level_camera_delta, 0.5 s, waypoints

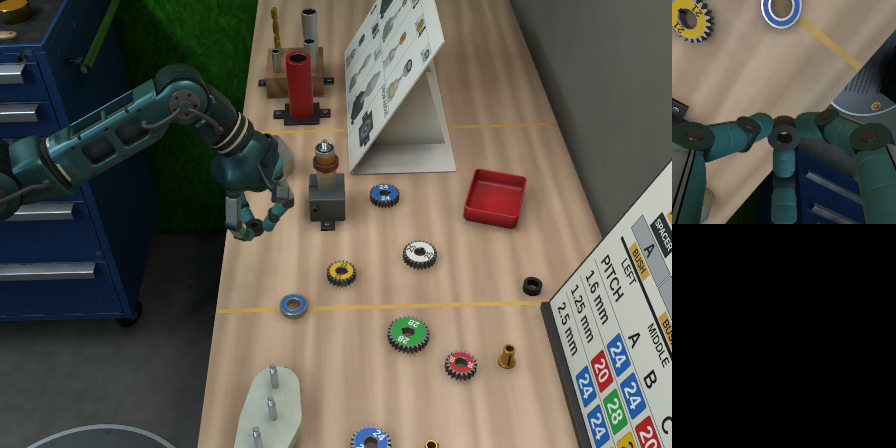R -141 752 804, -1 100 0, -100 -1 -8, 20, tips 0 -18 152, 16 9 152, -16 9 152. Base. Camera 858, -2 68 73, 100 3 0

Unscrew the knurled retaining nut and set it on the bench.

R497584495500500500485t500513493i483489490m517489490 B500500500
